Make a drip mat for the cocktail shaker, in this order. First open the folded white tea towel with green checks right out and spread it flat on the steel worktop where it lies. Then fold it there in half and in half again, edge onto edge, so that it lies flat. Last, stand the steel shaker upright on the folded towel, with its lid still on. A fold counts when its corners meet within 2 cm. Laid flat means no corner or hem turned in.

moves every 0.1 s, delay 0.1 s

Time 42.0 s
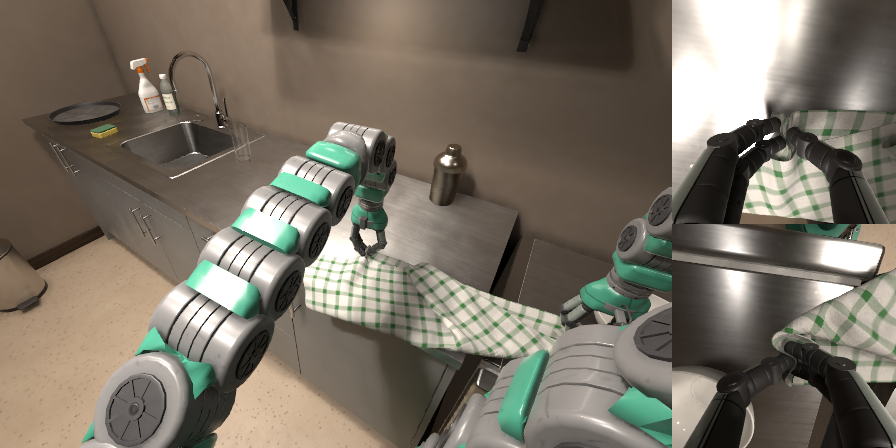C539 R625640333500600500409500542000t500501643i512508647m488513643e602530290 L521643399499600500587501451000t500510646i512490646m488496647e493562344

hold
L500500500i500526484
Lt500464472m500531479
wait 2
R500493500 L500492500501500500500
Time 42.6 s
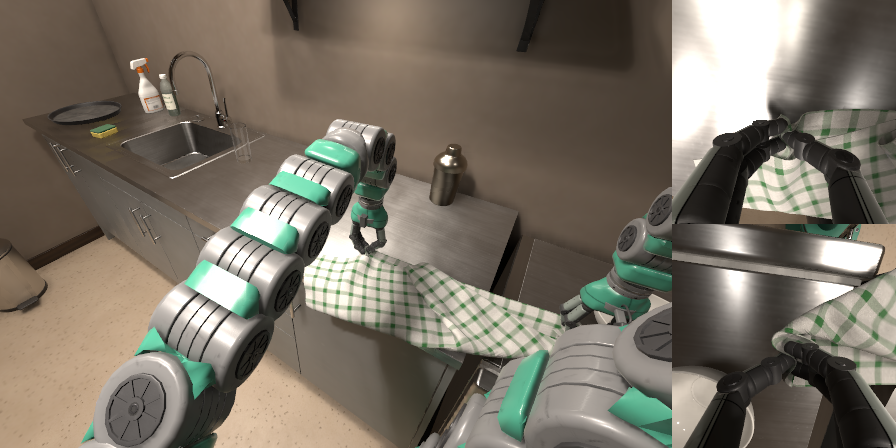C539 R625640333500600500409500542000t500501643i512508647m488513643e602530290 L521642399499600500587501451000t500507644i512496644m488496646e493561344

R499484500 L499484499502500499500
R495472500500498500500e487486492 L494472499503500498500
R488463499501495499500 L488463499504500498500
R479459497501491499500 L479459499505501499500
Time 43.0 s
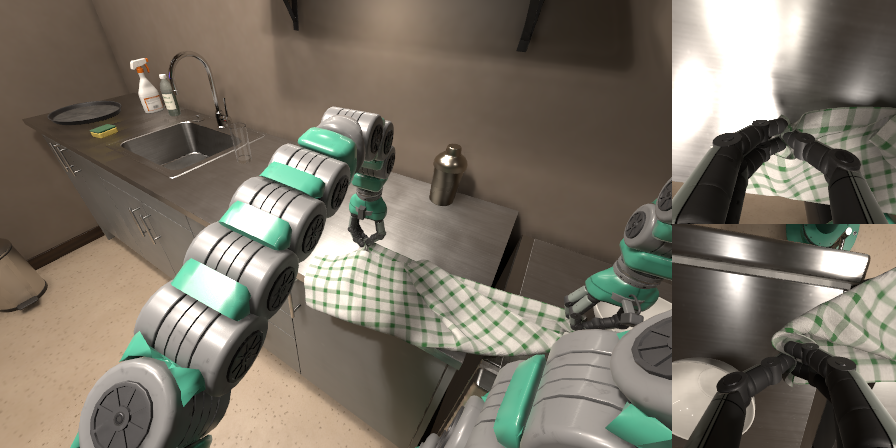C539 R623631333500600500408500539000t500501643i512508647m488513643e599527288 L519633399501600504587501451000t500507644i512496644m488496646e491556341

R471460497502488499500 L472458498506502499500
R466460497502487499500 L468460497506502499500
R464461497502486499500 L466460496506502500500
R463461496502485499500 L464460497506502500500
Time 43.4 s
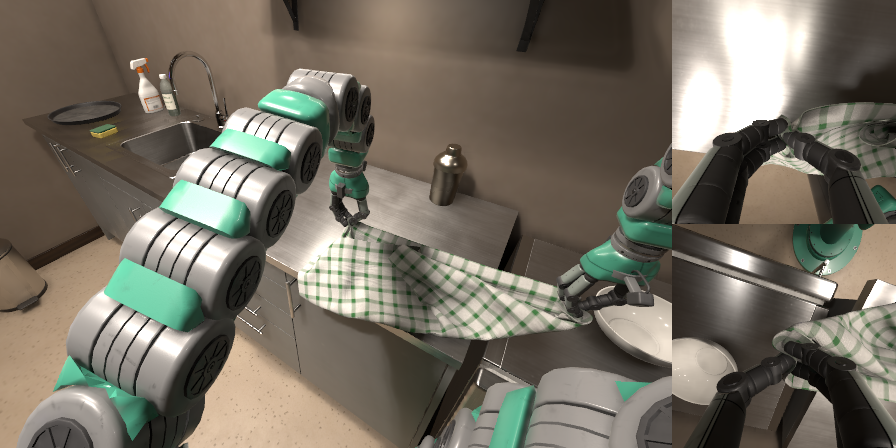C539 R610614332502600504403501522000t500501643i512508647m488513643e587519277 L507615398504599513586503449000t500507644i512496644m488496646e482541332

R463462496502485498500 L464461497506502500500
R463461496502485498500 L465462498506502500500
R462461496501485499500 L465459498506502500500
R462461497501485499500e480487483 L465460497506502500500
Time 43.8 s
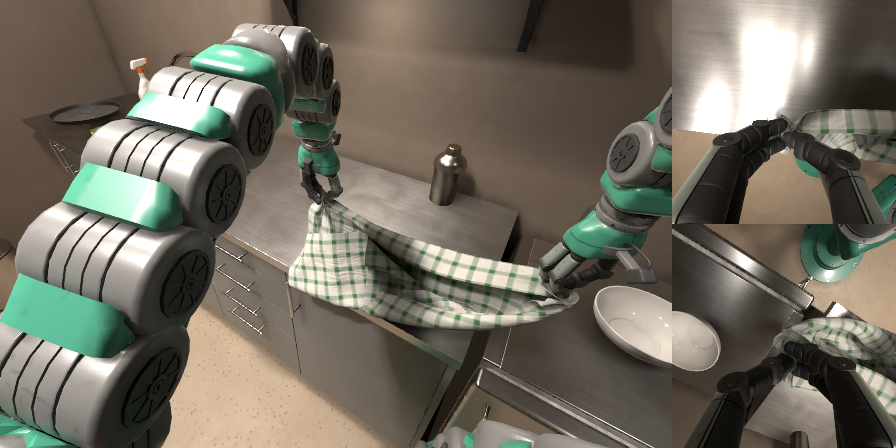C539 R591594330505600509400505497000t500501642i512508647m488513643e574513263 L489595397505597523584508447000t500507644i512496644m488496646e468525320

R463463497501484498500 L465462497507502500500
R462462497502484498500 L464461498508501500500
R462462497502484498500 L464463498508501501500
R463463499502484499500 L464464500510500502500
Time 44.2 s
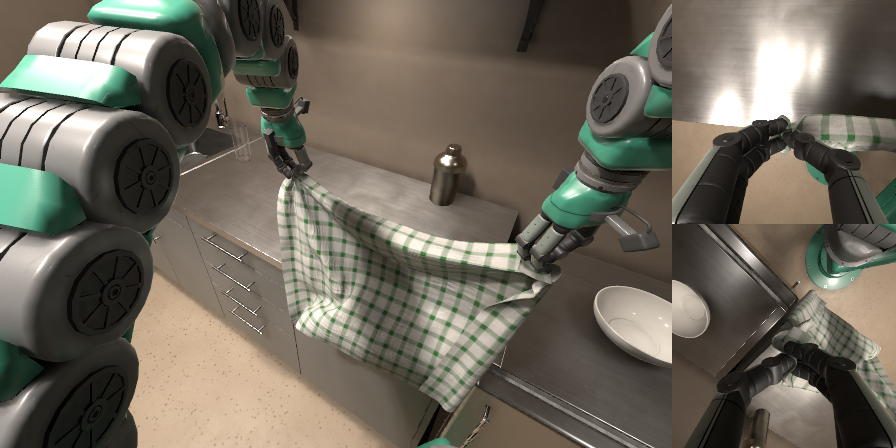C539 R577580329506599513403509477000t500502642i512508647m488513643e568508258 L475580396506594533583514446000t500507644i512496644m488496646e460518312

R464465500503483500500 L463464501512500503500
R464465502504482501500 L464466502514499503500
R464465501504482500500e493490494 L464466503516499503500
R463466501504482500500e491490495 L463466502516499503500
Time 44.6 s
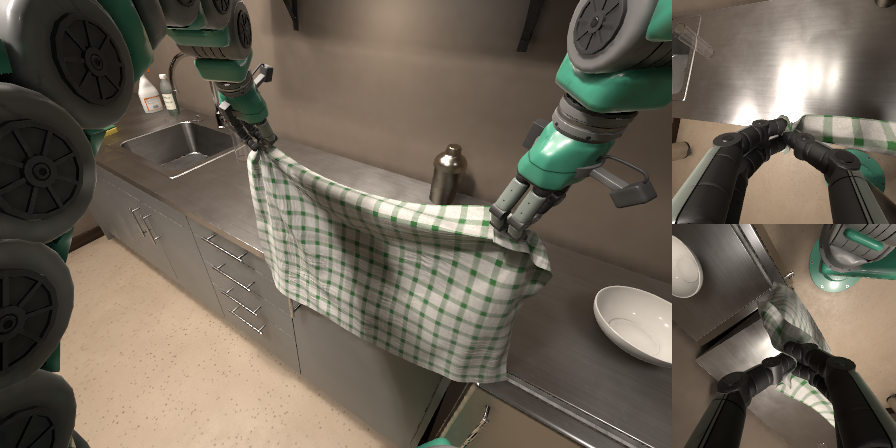C539 R559562329503598520414512451000t500502642i512508647m488513643e563503253 L457562397502585553582529451000t500507644i512496644m488496646e450509298

R464466502505482500500e492491497 L463468503515499504500
R464466501505482499500 L464465503516499504500
R464466501505482499500 L464467503516499503500
R466467502506483499500 L465470503514499503500
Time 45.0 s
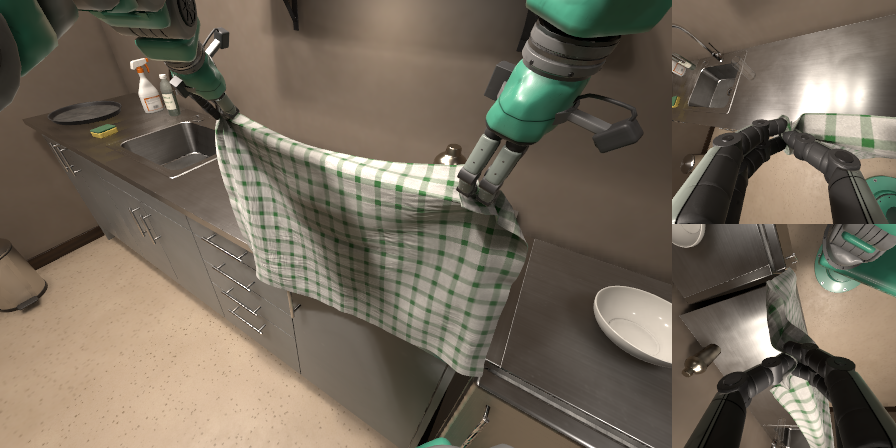C539 R545549329499596526428517433000t500502642i512508647m488513643e560500252 L443549399498572569581541459000t500507644i512496644m488496646e444506289

R470472501505485499500 L468471503513499503500
R478479501504489499500 L477479502510499502500
R486488501502493499500 L486488501507499501500
R493494501 L493495501
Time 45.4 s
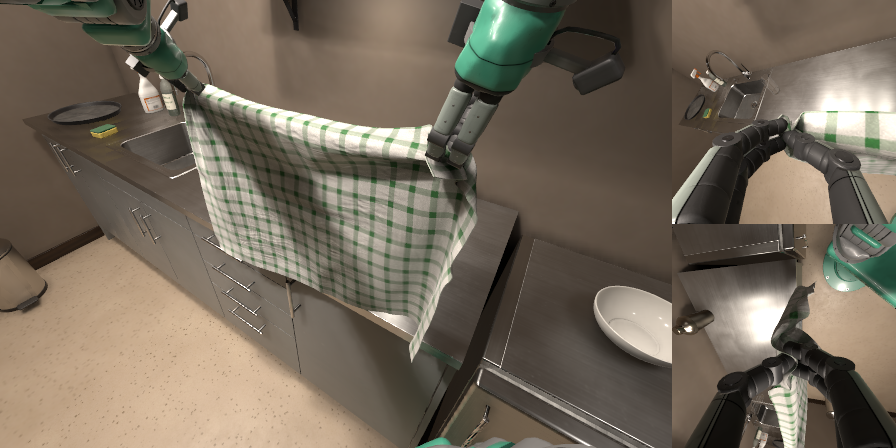C539 R533537330495594532443524422000t500502642i512507647m488513643e556496253 L431538400495560580580550468000t500507644i512496644m488496646e437504282

hold
L500500500501500501500
L501500500
hold
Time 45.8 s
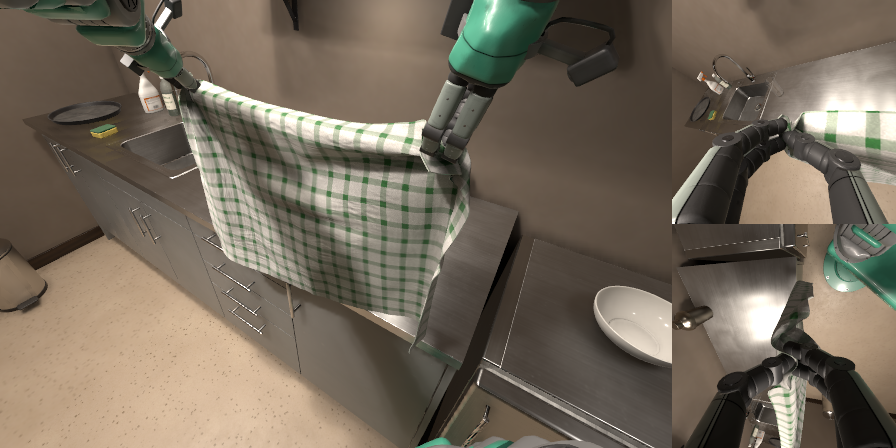C539 R532537330494594532444524421000t500502642i512507647m488513643e556496254 L429537400494557582580552470000t500507644i512496644m488496646e437504281

hold
hold
hold
hold
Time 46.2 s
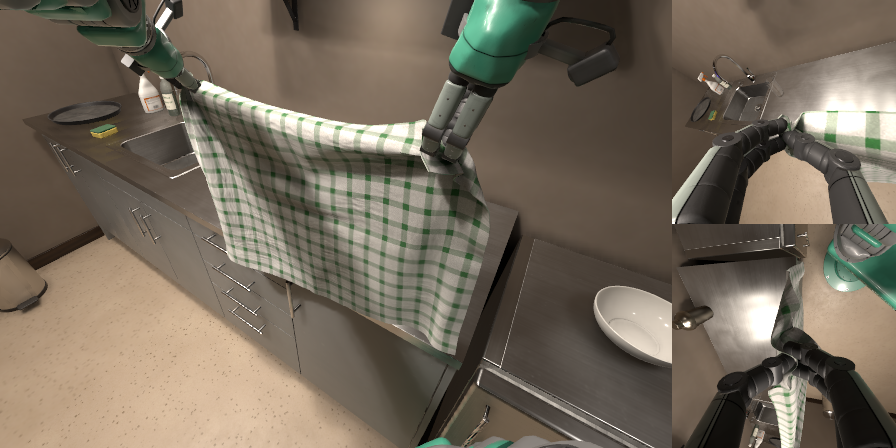C539 R532537330494594532444524421000t500502642i512507647m488513643e556496254 L430537400494557582580552470000t500507644i512496644m488496646e437504281

hold
hold
hold
hold
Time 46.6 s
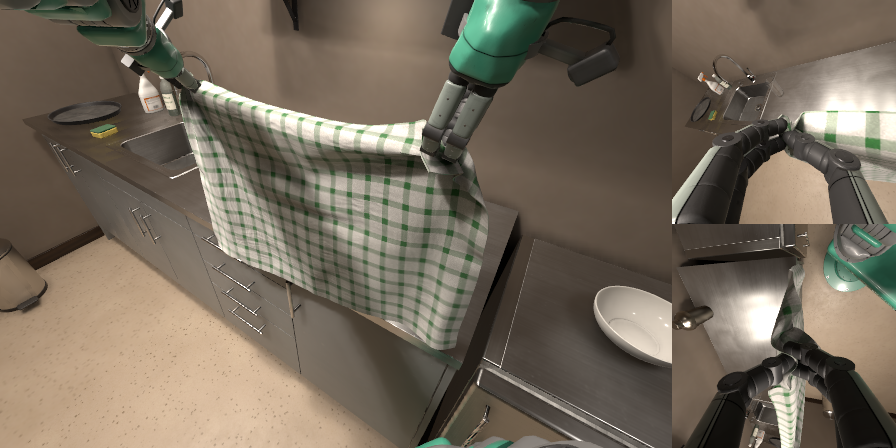C539 R532537330494594532444524421000t500502642i512507647m488513643e556496254 L430537400494557582580552470000t500507644i512496644m488496646e437504281

hold
hold
hold
hold
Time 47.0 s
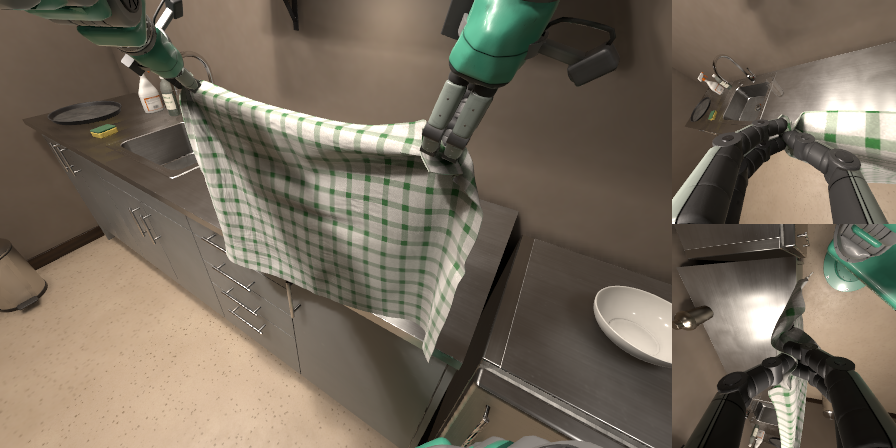C539 R532537330494594532444524421000t500502642i512507647m488513643e556496254 L430537400494557582580552470000t500507644i512496644m488496646e437504281

hold
hold
hold
hold
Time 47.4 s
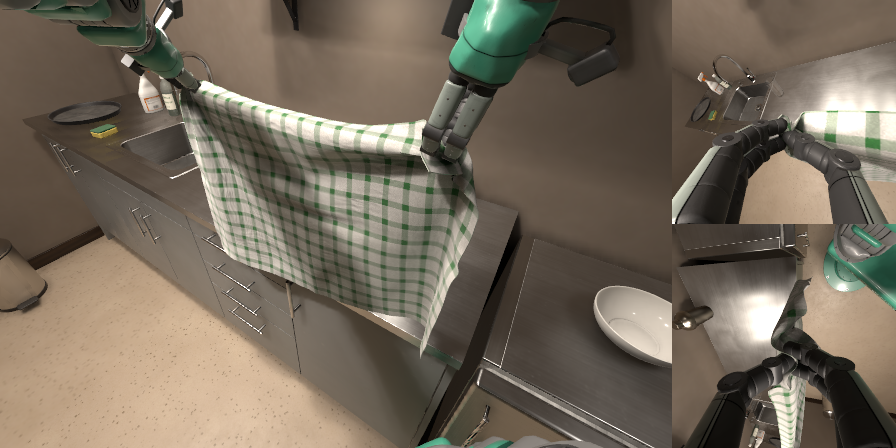C539 R532537330494594532444524421000t500502642i512507647m488513643e556496254 L430537400494557582580552470000t500507644i512496644m488496646e437504281

hold
hold
hold
hold
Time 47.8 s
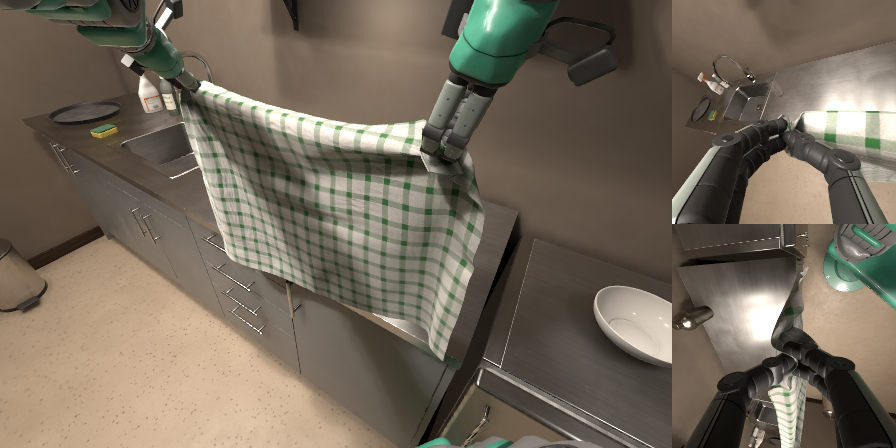C539 R532537330494594532444524421000t500502642i512507647m488513643e556496254 L430537400494557582580552470000t500507644i512496644m488496646e437504281

hold
hold
hold
hold
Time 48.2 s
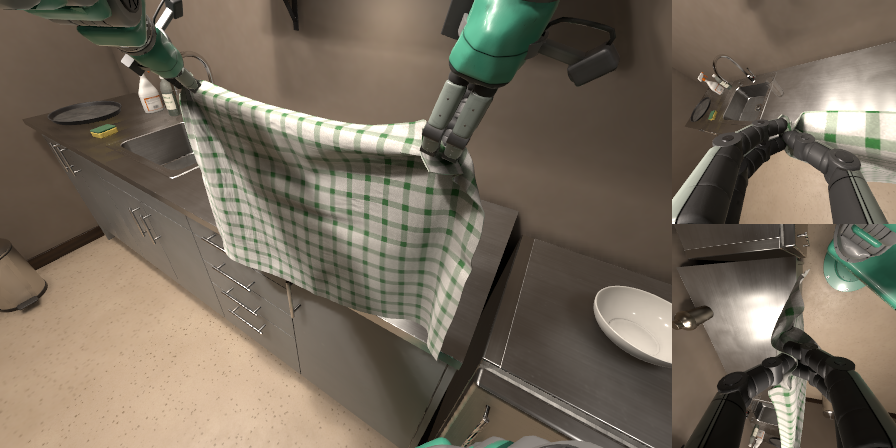C539 R532537330494594532444524421000t500502642i512507647m488513643e556496254 L430537400494557582580552470000t500507644i512496644m488496646e437504281

hold
hold
hold
hold
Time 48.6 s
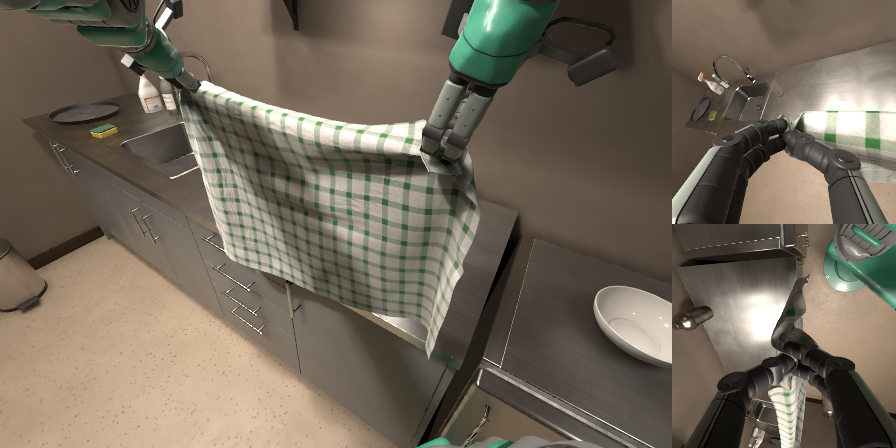C539 R532537330494594532444524421000t500502642i512507647m488513643e556496254 L430537400494557582580552470000t500507644i512496644m488496646e437504281

hold
hold
hold
hold
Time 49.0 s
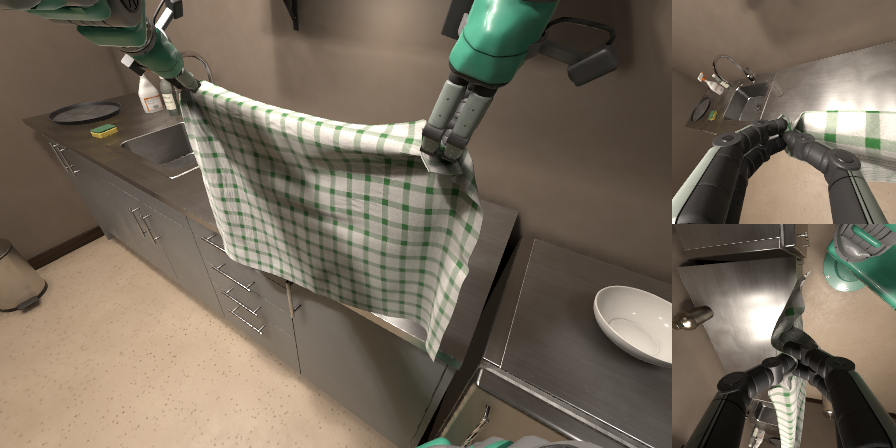C539 R532537330494594532444524421000t500502642i512507647m488513643e556496254 L430537400494557582580552470000t500507644i512496644m488496646e437504281

hold
hold
R500506500 L500507501497500500500
R500515501498499500500 L500515502494500499500
R501527501496499499500 L501526503490500499500
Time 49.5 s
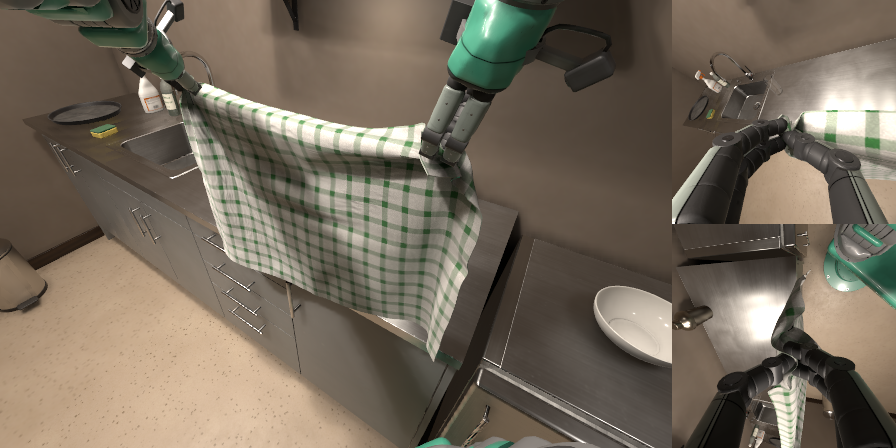C539 R532538330494594532444524421000t500502642i512507647m488513643e556496253 L430539400494560580580550468000t500507644i512496644m488496646e437504281

R502538502495500499500e500508504 L501537503487500499500
R502544503494500499500 L502544503484500499500
R502548503494500498500 L502546504483500499500
R502548503494500499500 L501548505482500499500
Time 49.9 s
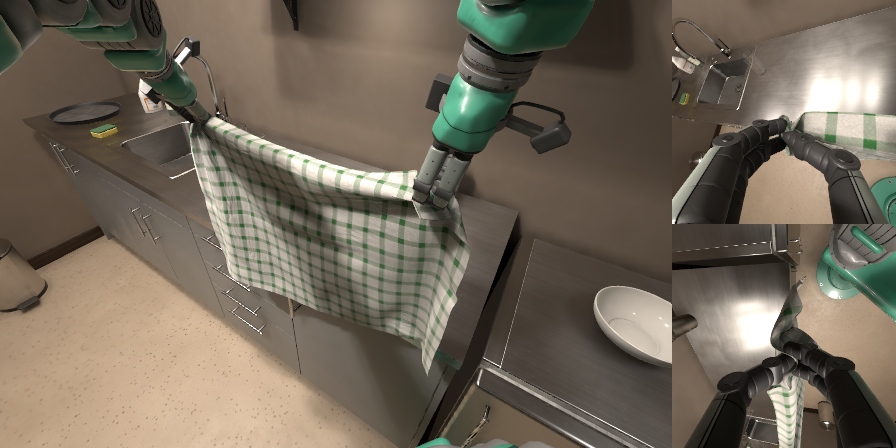C539 R533556331496597524445518419000t500502642i512507647m488513643e557499256 L431556401495575566581541458000t500507644i512496644m488496646e437507291

R502548503494500499500 L501548505481500499500
R502548503494500499500 L502548504481500499500
R502548503494500499500e498510518 L502548505482500499500
R502548502494500499500e496510519 L502548504482500499500
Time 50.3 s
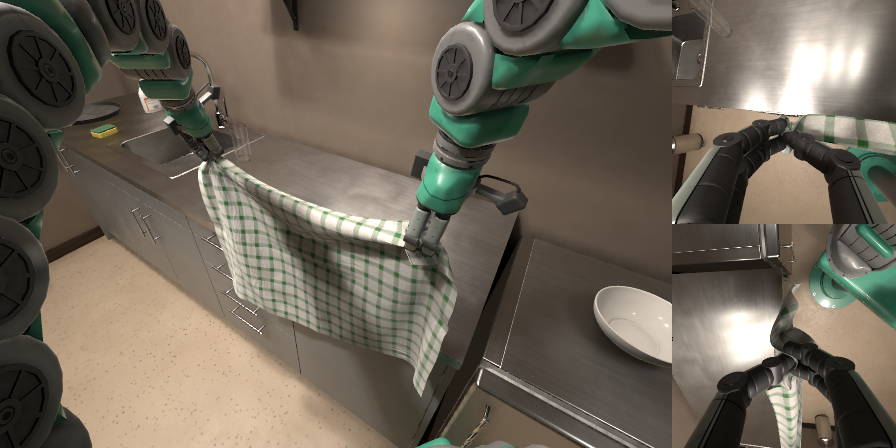C539 R534578332497599515445511417000t500502642i512507647m488513643e559504262 L431578403497590542582527449000t500507644i512496644m488496646e437515308

R502548503494500499500e496510522 L501549505482500499500
R502548503494500499500 L501549505482500498500
R503548504493500499500 L503549505482499498500
R504546508495500499500 L505547509486499499500
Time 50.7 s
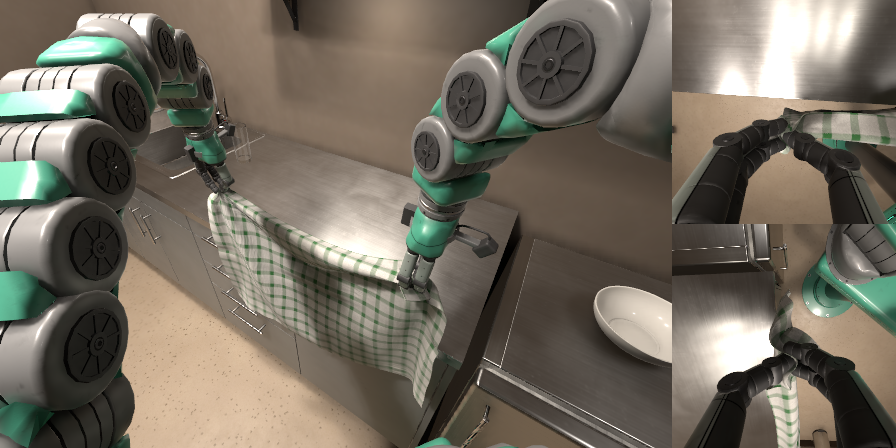C539 R535600333499600505445504417000t500502642i512507647m488513643e557509272 L432600404499599516582510444000t500507644i512496644m488496646e436527327

R508543512496500499500 L508544513490500500500
R513540519e499512534 L513540519
R517537524e502512535 L517538524500500500500
R519534527e505513536 L518534527503500499500
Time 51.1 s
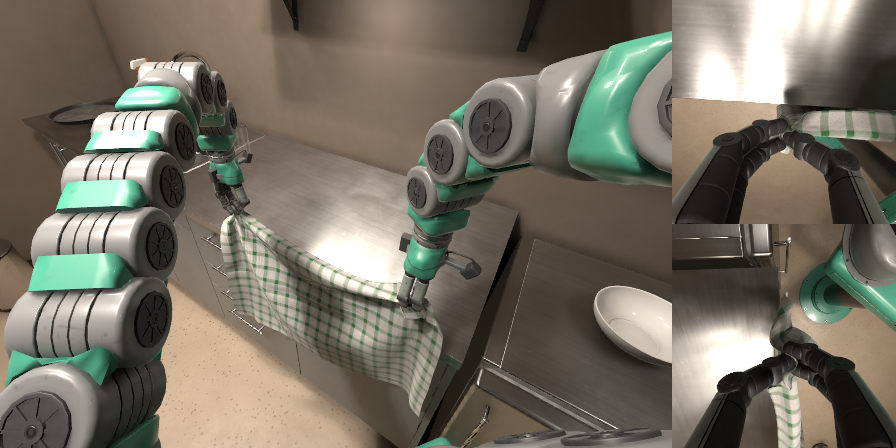C539 R540621341500600500445500417000t500502642i512507647m488513643e557516291 L438621412499600504582503443000t500507644i512496644m488496646e440546346

R520534529e507514538 L519535528505500499500
R521531530e508514539 L520532529507500499500
R521525531e510513537 L521526530509500499500
R523517533e512511534 L522519532511500498500
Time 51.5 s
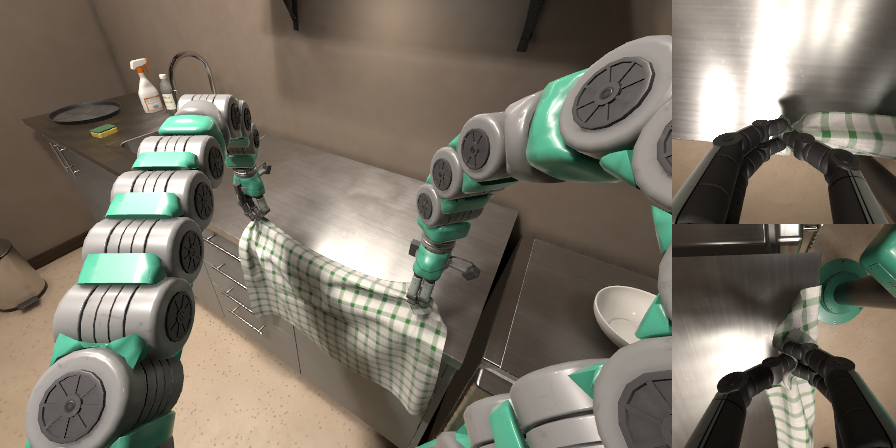C539 R548633353500600499445499417000t500502642i512508647m488513643e560521305 L445633424501599512582506444000t500507644i512496644m488496646e443555352

R525510536e514510532 L524511533514500497500
R526505538e515509530 L525505534517500497500
R526503538e514508529 L525502535518500496500
R526502538e514509529 L525501536518500496500
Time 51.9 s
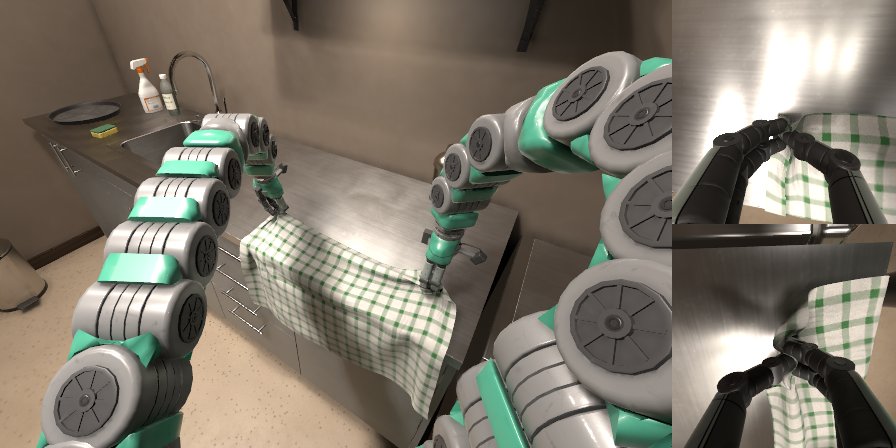C539 R558638368499600499445499417000t500502642i512508647m488513643e566526320 L456638439504595531583514446000t500507644i512496644m488496646e449561355

R526501537e514509528 L525502536518500496500
R526501538e513510528 L525502536518500496500
R526501538e511511528 L525502536519500496500
R526503538 L525501536519501496500
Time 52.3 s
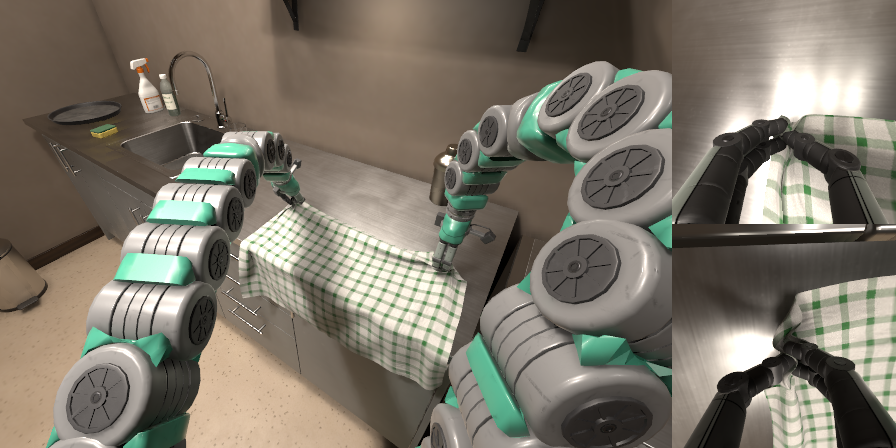C539 R570639385499600500445499417000t500502642i512508647m488513643e573531332 L467639455510584553584522450000t500507644i512496644m488496646e454566356

R526502537 L525501536518501497500
R526502538 L525503536518500497500
R525502538 L526504537519500496500
R525503537 L525502537519500496500
